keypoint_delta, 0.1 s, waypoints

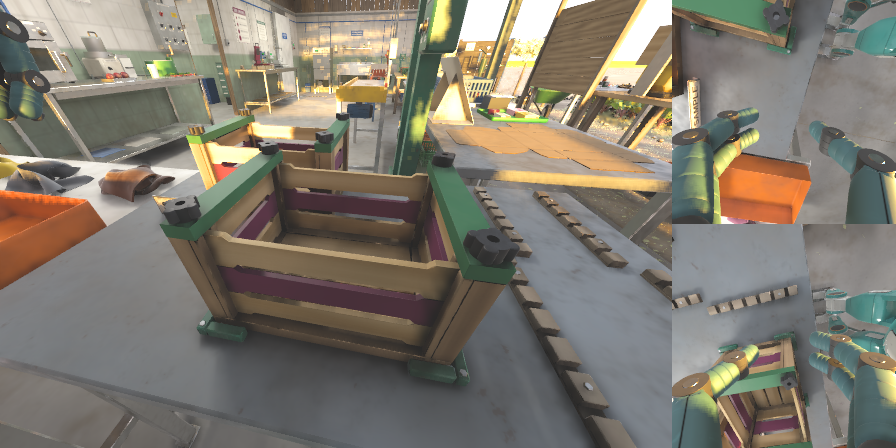R 228 26 93, -1 100 0, -35 0 -94, 50, tips 0 -34 145, 12 33 147, -12 33 146. L -260 24 167, 0 100 0, -1 0 -100, 50, tips 0 34 146, 12 -33 147, -12 -33 146. Base. Head 10 36. Camera 296, 0 59 81, 100 0 0

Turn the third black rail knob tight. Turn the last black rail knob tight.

done
